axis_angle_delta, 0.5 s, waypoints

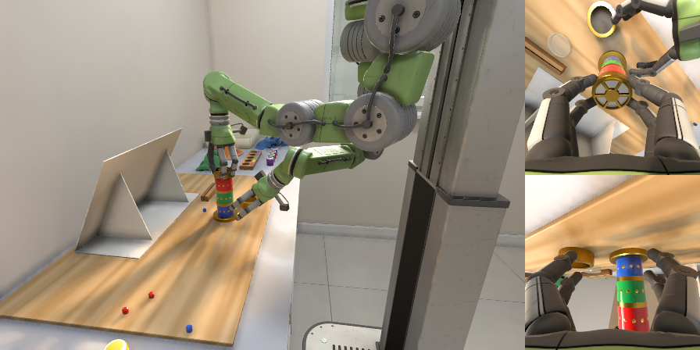R 426 -88 850, 65 -29 -70, 41 91 0, 100, tips 19 -58 146, 18 58 147, -18 58 147, -18 -58 147. L 497 -81 968, 0 0 -100, -66 75 0, 39, tips 19 27 146, 18 -28 146, -18 -29 146, -18 28 146. Base. Camera 232 729 1260, 16 -93 -34, -99 -16 -2

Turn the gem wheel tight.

right position: 6.1 1.3 -0.8; rotation: -0.39 -0.67 -0.63 8.6; thumb: 0.0 0.0 0.0; index: 0.0 0.0 0.0; middle: 0.0 0.0 0.0; ring: 0.0 0.0 0.0
left position: 0.0 0.1 -0.4; rotation: 0.67 0.74 -0.03 0.3; gripper: 2.5; thumb: -0.1 -2.7 -1.1; index: 0.2 3.9 -1.7; middle: 0.2 3.9 -1.7; ring: 0.2 -3.8 -1.8
base: 0.0 0.0 0.0
